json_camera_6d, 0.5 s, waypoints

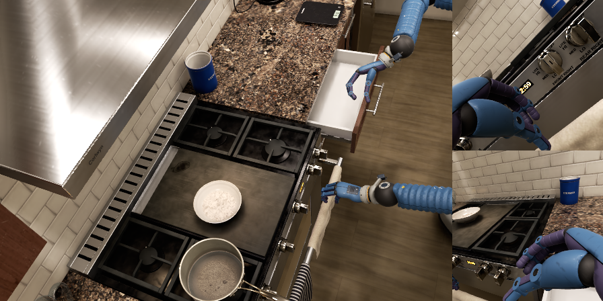R 521 -204 1626, -20 97 11, -90 -22 36, 37, tips 14 15 144, 23 68 142, 6 67 142, -11 69 137. L 416 187 1648, -29 43 86, 89 44 8, 30, tips 15 -19 144, 23 -63 142, 6 -64 142, -11 -64 137. Camera 2310, -17 -59 -79
{"right": {"position": [0.521, -0.204, 1.626], "rotation": [-0.379, 0.023, -0.925, -0.904, -0.224, 0.365], "gripper": 0.037, "thumb": [0.014, 0.015, 0.144], "index": [0.023, 0.068, 0.142], "middle": [0.006, 0.067, 0.142], "ring": [-0.011, 0.069, 0.137]}, "left": {"position": [0.416, 0.187, 1.648], "rotation": [0.347, -0.789, 0.508, 0.893, 0.444, 0.079], "gripper": 0.030, "thumb": [0.015, -0.019, 0.144], "index": [0.023, -0.063, 0.142], "middle": [0.006, -0.064, 0.142], "ring": [-0.011, -0.064, 0.137]}}

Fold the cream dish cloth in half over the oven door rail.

{"right": {"position": [0.521, -0.204, 1.625], "rotation": [-0.379, 0.024, -0.925, -0.904, -0.225, 0.364], "gripper": 0.037, "thumb": [0.014, 0.015, 0.144], "index": [0.023, 0.068, 0.142], "middle": [0.006, 0.067, 0.142], "ring": [-0.011, 0.069, 0.137]}, "left": {"position": [0.468, 0.072, 1.742], "rotation": [0.388, -0.777, 0.496, 0.915, 0.389, -0.107], "gripper": 0.030, "thumb": [0.015, -0.019, 0.144], "index": [0.023, -0.063, 0.142], "middle": [0.006, -0.064, 0.142], "ring": [-0.011, -0.064, 0.137]}}
